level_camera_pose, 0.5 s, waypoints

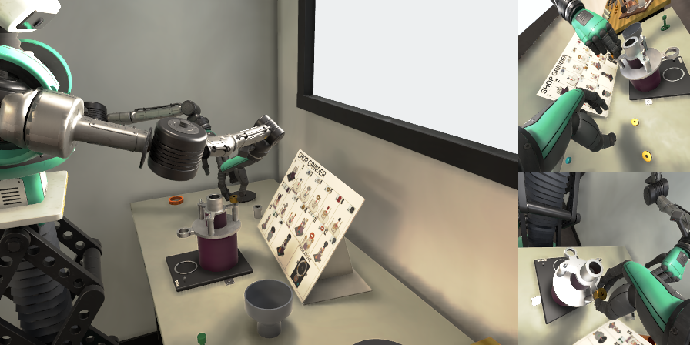R -79 445 1016, 0 100 1, -89 0 46, 18, tips 15 29 124, 23 61 125, 6 62 125, -10 42 56, -22 42 51. L -154 449 1213, 0 100 -1, -79 1 62, 47, tips 15 -15 124, 24 -78 125, 6 -78 125, -10 -40 66, -21 -39 60. Base. Camera 651, -1 35 94, 100 2 0
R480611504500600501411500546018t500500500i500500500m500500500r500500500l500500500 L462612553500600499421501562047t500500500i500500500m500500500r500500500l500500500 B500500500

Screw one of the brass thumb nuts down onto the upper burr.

R480614504500600501411500546003t502510498i499495498m499495498r500501500l501499500 L462612553500600499421501562048
